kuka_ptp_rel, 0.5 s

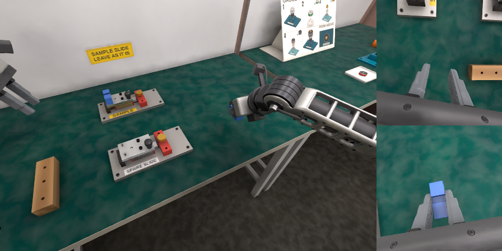R joints 45 50 -53 110 -141 66 40, 535 -205 900, 63 14 -76, 22 -98 0, 22. L joints 98 53 -108 55 -59 80 -83, 543 394 963, 6 -34 -94, -99 -16 0, 33. Torso joints 412. Base. Camera 120 -8 1285, 68 -7 -73, -10 -100 0

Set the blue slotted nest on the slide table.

R: PTP_REL {A1 6.28, A2 -14.69, A3 -4.01, A4 8.43, A5 -5.87, A6 18.78, A7 10.12}
R: GRIP(0.0)
L: PTP_REL {A1 0.02, A2 0.01, A3 -0.01, A4 0.05, A5 -0.01, A6 -0.01, A7 0.04}
